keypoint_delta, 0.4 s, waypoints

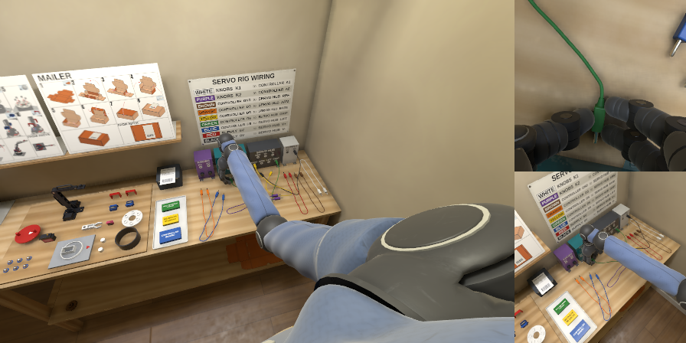R -147 922 858, 0 100 1, -92 0 -40, 8, tips 0 -17 176, 15 14 177, -15 12 177. Base. Head -34 45. Camera 944, 0 71 70, 100 0 0

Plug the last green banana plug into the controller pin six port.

R515474505494501496507501503t500517492i500488495m500488495 E501500
